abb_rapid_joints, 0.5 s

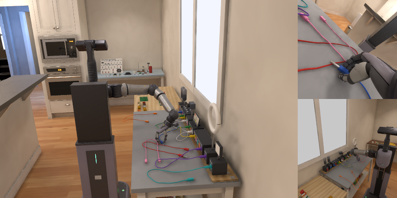R joints 83 75 -58 83 48 -71 126, -173 -470 814, -19 -2 -98, -9 100 0, 21, tips 12 22 105, 18 56 105, 4 56 105, -10 57 102. Torso joints 760. Base. Camera -1661 -332 1582, 96 -4 -29, -5 -100 -4
MoveAbsJ [83.0,75.1,-57.6,82.8,47.7,-71.5,126.3], vmax, fine, tool0;
g_MoveTo 21.2;
Set_thumb [12.4,22.0,104.6];
Set_index [18.0,55.9,105.0];
Set_middle [3.5,55.6,105.3];
Set_ring [-10.4,56.5,101.9];
Set_torso [760.2];
Set_base [0.0,0.0,0.0];

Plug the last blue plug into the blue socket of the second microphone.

MoveAbsJ [83.0,75.4,-57.1,82.4,47.3,-71.2,126.7], vmax, fine, tool0;
g_MoveTo 10.6;
Set_thumb [12.4,28.1,104.6];
Set_index [18.0,51.9,105.0];
Set_middle [3.6,50.1,105.1];
Set_ring [-10.4,51.5,101.9];
